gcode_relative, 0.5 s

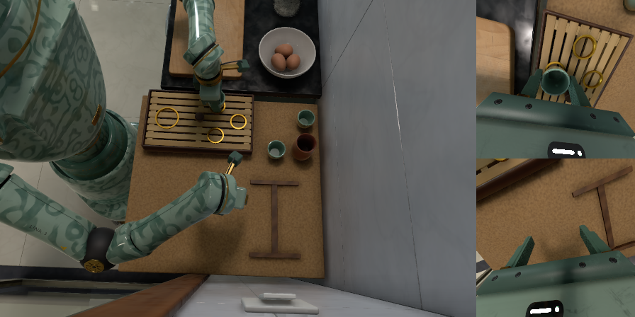R 551 -144 98, 5 19 -98, 100 2 5, 90. L 467 123 88, 12 3 -99, 18 -98 -1, 51. Base. Camera 585 -301 914, -2 31 -95, 98 22 4

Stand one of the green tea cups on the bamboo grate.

T2 G91 G1 X0.8 Y0.0 Z-13.4 A0.0 B-0.4 C0.0 S45.7
